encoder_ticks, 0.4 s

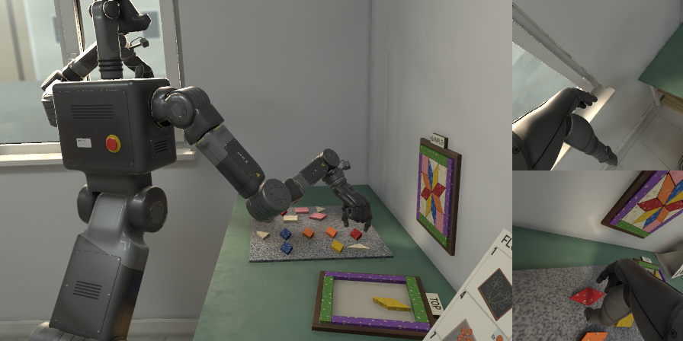R joints 5 37 16 87 -3 -103 86, 317 -617 43, -1 0 -100, -33 -94 0, 33, tips 15 13 125, 15 79 125, 7 44 74, -10 41 66, -21 39 60. L joints 103 50 -57 119 83 -109 64, 388 199 478, 0 0 -100, -100 0 0, 96, tips 15 12 123, 21 -106 124, 4 -106 125, -13 -107 122, -28 -104 102. Torso joints 366. Base. Camera -929 -822 527, 89 39 -23, 39 -92 -4
2105,2474,2227,3041,2013,879,3032,33,15,13,125,15,79,125,7,44,74,-10,41,66,-21,39,60,3224,2617,1396,3406,2993,806,2775,96,15,12,123,21,-106,124,4,-106,125,-13,-107,122,-28,-104,102,366,0,0,2048

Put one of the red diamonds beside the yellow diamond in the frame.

2097,2469,2229,3036,2012,897,3036,29,15,17,125,15,75,125,7,44,74,-10,41,65,-21,39,60,3224,2617,1396,3406,2993,806,2775,96,15,12,123,21,-106,124,4,-106,125,-13,-107,122,-28,-104,102,366,0,0,2048
